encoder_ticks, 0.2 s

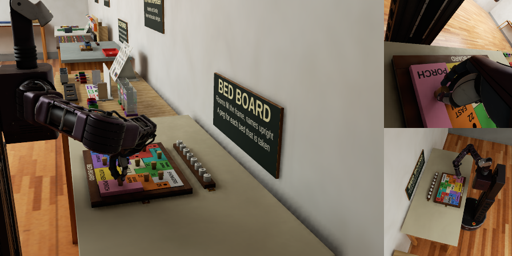R joints 85 64 -104 126 113 -64 -76, 297 -150 68, 1 -2 -100, -62 79 -2, 11, tips 13 29 105, 19 52 105, 3 53 104, -9 34 55, -18 33 49. Torso joints 626. Base. Camera 140 -1391 641, 29 90 -32, 95 -30 0
3016,2776,863,3484,3331,1316,1180,11,13,29,105,19,52,105,3,53,104,-9,34,55,-18,33,49,626,0,0,2048

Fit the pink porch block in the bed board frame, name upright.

3008,2773,860,3479,3325,1322,1177,0,14,48,99,18,43,101,4,44,100,-9,34,55,-18,33,49,626,0,0,2048
